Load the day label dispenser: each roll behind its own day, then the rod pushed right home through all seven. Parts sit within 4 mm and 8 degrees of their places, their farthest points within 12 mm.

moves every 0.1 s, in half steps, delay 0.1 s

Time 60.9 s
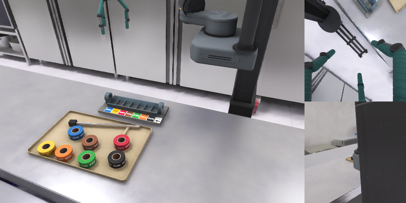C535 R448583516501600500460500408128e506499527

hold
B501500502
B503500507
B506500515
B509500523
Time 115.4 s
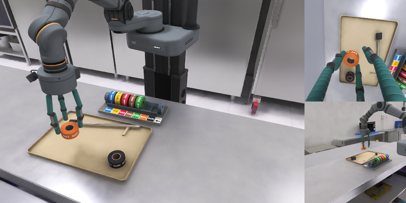C535 R431617397487599504449490585066e453517447

R590470565541478542500
R590486565541478542500
R592494564539478541500
R596496565539478541500e627538468
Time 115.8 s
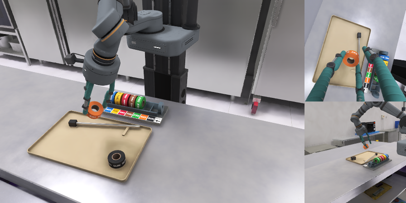C535 R450611411456586526445451568066e479517441

R596498565539478541500
R596500565539478541500
R596502565539478541500
R594506564538478543500
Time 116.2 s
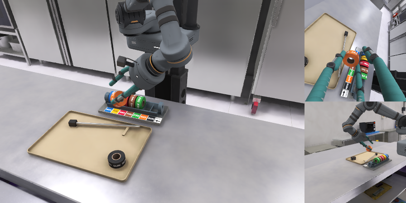C535 R471611426428559537455420540066e509528436

R592512565537480540500
R580524556531484533500
R564532545524486525500
R536528527513492514500
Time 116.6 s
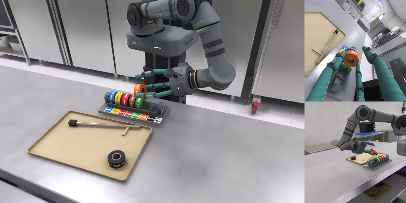C535 R490614439410525536478403512066e537548437

R514518513507496505500
hold
R498502499
hold
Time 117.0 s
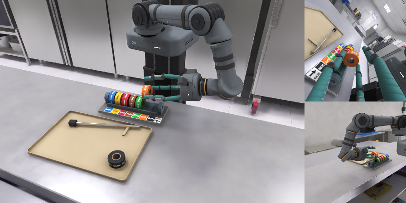C535 R493617441408519534482402506066e540552438

hold
R500506500
R498512499
R498528499500502500500
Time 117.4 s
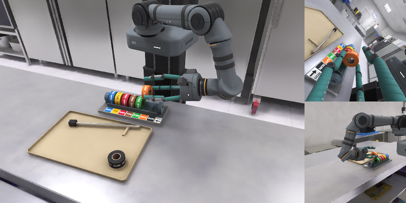C535 R493618441408519534482402507066e540553437

R500542500
R500548500
R500546500499500497500
R500536500e494530504
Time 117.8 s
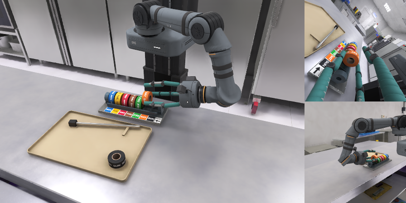C535 R493626441408519535482402506066e541560436

R500524500
R500514500
R500506500500500500511
hold
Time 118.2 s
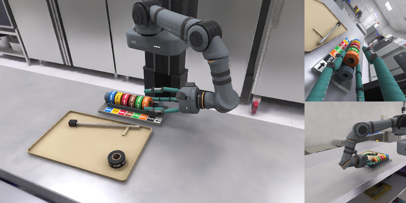C535 R493632441409520535481402507066e540566437

hold
hold
hold
hold
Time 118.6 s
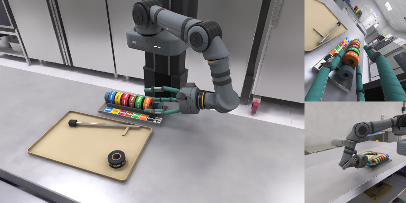C535 R493632441409520535481402507077e540566437

R503494499
R505484498
R511464496
R515442491499500497500
R506430481495502491500
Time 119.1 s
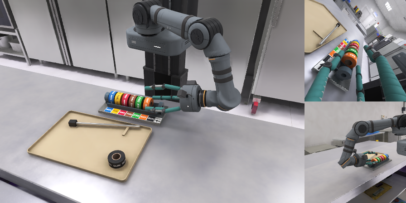C535 R494626441409520535481402507077e541558437

R491428470489506484500
R473444451481510474500
R460464435474514465500
R455482426470514459500e390422498
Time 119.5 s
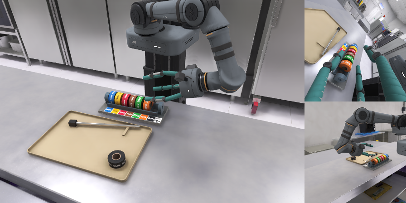C535 R493614434414535536469406517077e532542436

R456494425468514458500
R455500426469516456500
R456502425469516456500
R456504425467514455500
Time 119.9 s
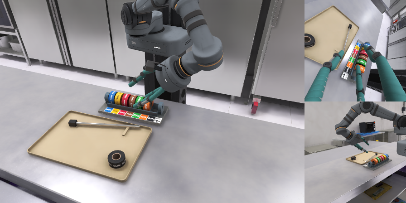C535 R482612415439572532443431545077e502524436

R458506425467514455500
R458506425467514455500
R459510424467514455500
R461522424467514455500
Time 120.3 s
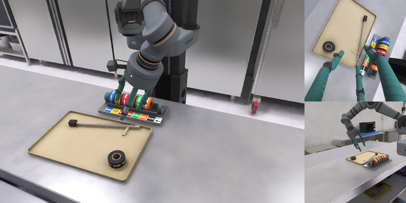C535 R473613399470594516431467565077e480519440

R462538425467514455500
R464556432470514459500
R471570442474512465500
R483574462482506477500
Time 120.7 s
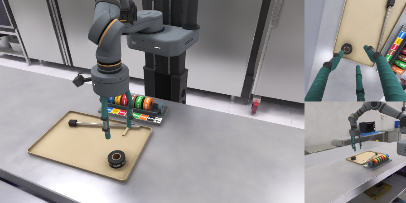C535 R465620385498600498434500575077e466522440

R493564480490502487500
R501542492
R502524501498500499500
R504510502
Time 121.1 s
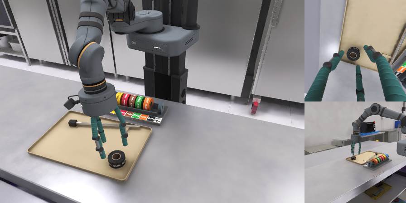C535 R462633379509599490437514577077e458530438

hold
hold
hold
hold
R499504502
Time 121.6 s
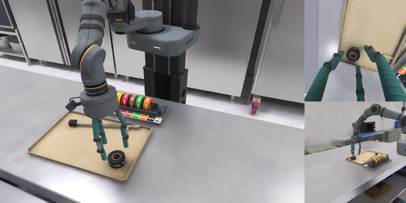C535 R463634379509599489437514576077e459530438

R498508504
R500518504e497514503
R500528504
R500532504
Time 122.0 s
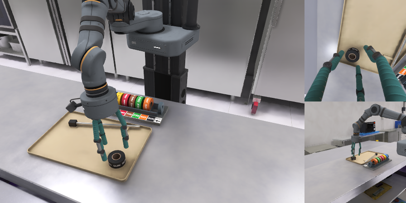C535 R463637380509599489437514576077e458533438

R499530502500500500485
R500522500
R501512498
hold
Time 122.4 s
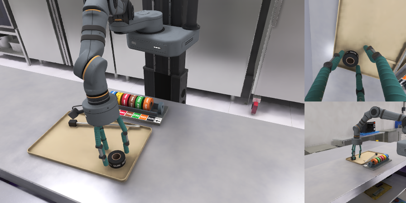C535 R463643380509599490437514576069e458536437

R500500500
hold
hold
R500500500500500500506
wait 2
R500494500
R500484500
